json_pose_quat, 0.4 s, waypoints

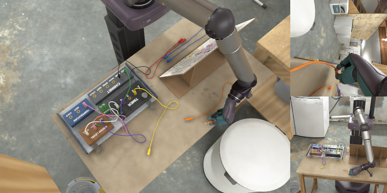R 586 -27 23, -39 -70 -60, 85 -52 5, 0, tips 10 39 124, 20 57 127, 6 45 63, -10 42 57, -22 42 51. Base. Camera 698 -431 1149, -33 20 -92, 63 78 -5
{"arm": {"position": [0.586, -0.027, 0.023], "rotation": [0.239, 0.786, 0.425, -0.379], "gripper": 0.000, "thumb": [0.010, 0.039, 0.124], "index": [0.020, 0.057, 0.127], "middle": [0.006, 0.045, 0.063], "ring": [-0.010, 0.042, 0.057], "little": [-0.022, 0.042, 0.051]}, "base": [0.000, 0.000, 0.000]}

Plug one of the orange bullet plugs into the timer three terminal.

{"arm": {"position": [0.648, -0.038, 0.076], "rotation": [0.154, 0.812, 0.496, -0.267], "thumb": [0.018, 0.050, 0.121], "index": [0.018, 0.044, 0.123], "middle": [0.006, 0.045, 0.064], "ring": [-0.010, 0.042, 0.056], "little": [-0.022, 0.042, 0.052]}}
